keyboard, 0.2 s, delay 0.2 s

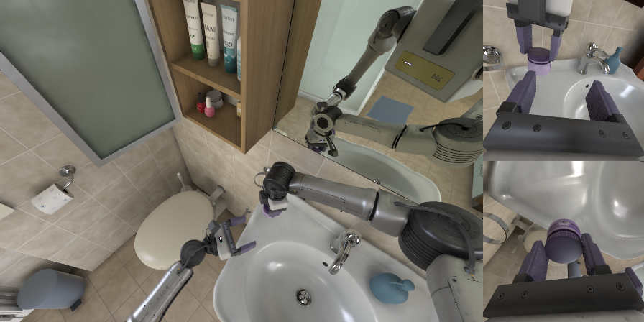R 106 622 291, 0 100 1, 19 1 -98, 52. L 18 629 201, 94 0 35, 35 0 -94, 76. Base. Head 10 52. Camera 789, 0 79 62, 100 0 0

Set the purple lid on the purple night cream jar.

R> a17 r12 s25 q5 x10
